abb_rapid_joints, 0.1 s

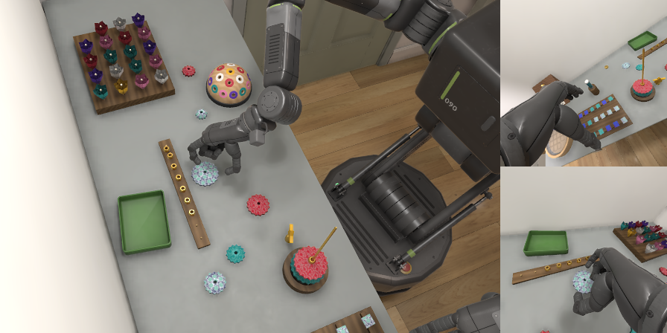R joints 120 41 -123 102 -126 65 -46, 625 -232 59, 34 26 -90, 62 -79 1, 37, tips 15 11 113, 15 83 114, 6 43 74, -10 40 66, -22 40 59. L joints 115 57 -69 95 88 -89 29, 534 277 293, -2 -8 -100, -98 20 0, 96, tips 15 12 123, 21 -106 124, 4 -106 125, -13 -107 122, -28 -104 102. Torso joints 184. Camera 901 168 978, -34 -34 -88, -82 56 9
T_ROB_R: MoveAbsJ [120.1,41.5,-123.3,102.3,-126.1,65.5,-45.9], vmax, fine, tool0;
T_ROB_R: g_MoveTo 36.9;
T_ROB_R: Set_thumb [15.0,11.2,113.2];
T_ROB_R: Set_index [14.8,82.8,114.4];
T_ROB_R: Set_middle [6.4,43.3,73.7];
T_ROB_R: Set_ring [-9.6,40.1,65.8];
T_ROB_R: Set_little [-21.6,39.5,59.1];
T_ROB_L: MoveAbsJ [115.4,56.7,-68.5,94.7,88.4,-89.0,29.2], vmax, fine, tool0;
T_ROB_L: g_MoveTo 96.0;
T_ROB_L: Set_thumb [15.1,12.0,123.1];
T_ROB_L: Set_index [21.1,-105.6,124.2];
T_ROB_L: Set_middle [4.0,-106.2,125.3];
T_ROB_L: Set_ring [-12.5,-106.9,121.5];
T_ROB_L: Set_little [-28.1,-104.4,102.2];
Set_torso [183.9];

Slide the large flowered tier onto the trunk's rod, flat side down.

T_ROB_R: MoveAbsJ [117.6,42.9,-124.2,100.6,-128.8,62.6,-46.4], vmax, fine, tool0;
T_ROB_R: g_MoveTo 37.1;
T_ROB_R: Set_thumb [14.7,10.2,112.9];
T_ROB_R: Set_index [15.2,82.2,113.9];
T_ROB_R: Set_middle [6.5,43.3,73.4];
T_ROB_R: Set_ring [-9.7,40.5,65.6];
T_ROB_R: Set_little [-21.4,39.5,58.8];
T_ROB_L: MoveAbsJ [115.3,56.7,-68.6,94.7,88.4,-89.0,29.2], vmax, fine, tool0;
